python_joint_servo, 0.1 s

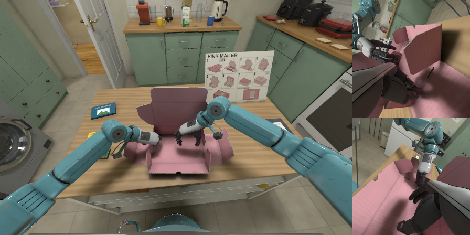R joints 55 28 -62 94 73 -71 -24, 435 -56 869, -13 -8 -99, 18 98 -10, 60, tips 15 10 125, 21 84 126, 4 86 125. L joints 28 31 -38 103 55 -60 -61, 467 112 826, 39 0 -92, 0 100 0, 0, tips 14 -41 124, 21 -52 126, 4 -53 123. Torso joints 326. Base. Head 0 49. Camera 139 0 1379, 66 0 -75, 0 -100 0
right.servo_j([0.967, 0.489, -1.085, 1.644, 1.281, -1.240, -0.420])
right.gripper.move(0.060)
right.move_thumb(0.015, 0.010, 0.125)
right.move_index(0.021, 0.084, 0.126)
right.move_middle(0.004, 0.086, 0.125)
left.servo_j([0.491, 0.546, -0.670, 1.798, 0.968, -1.052, -1.061])
left.gripper.move(0.000)
left.move_thumb(0.014, -0.041, 0.124)
left.move_index(0.021, -0.052, 0.126)
left.move_middle(0.004, -0.053, 0.123)
torso.move(0.326)
base.move(0.000, 0.000, 0.000)
head.move(0.000, 0.849)

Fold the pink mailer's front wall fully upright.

right.servo_j([1.004, 0.499, -1.069, 1.635, 1.364, -1.323, -0.433])
right.gripper.move(0.058)
right.move_thumb(0.015, 0.012, 0.124)
right.move_index(0.021, 0.082, 0.126)
right.move_middle(0.004, 0.084, 0.125)
left.servo_j([0.494, 0.543, -0.673, 1.781, 0.974, -1.056, -1.066])
left.gripper.move(0.001)
left.move_thumb(0.023, -0.075, 0.106)
left.move_index(0.018, -0.026, 0.113)
left.move_middle(0.004, -0.046, 0.120)
